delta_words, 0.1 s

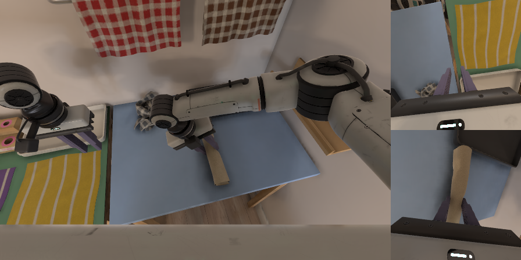R 50 525 280, 46 88 11, 86 -47 19, 34. L -316 462 251, -2 100 8, -98 0 -22, 30. Base. Head 0 56. Camera 573, 0 83 56, 100 0 0

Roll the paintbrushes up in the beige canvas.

R left 11 down 3 near 3 tipnear 1 ccw 1 tipleft 3 close 3 L right 0 B500500500
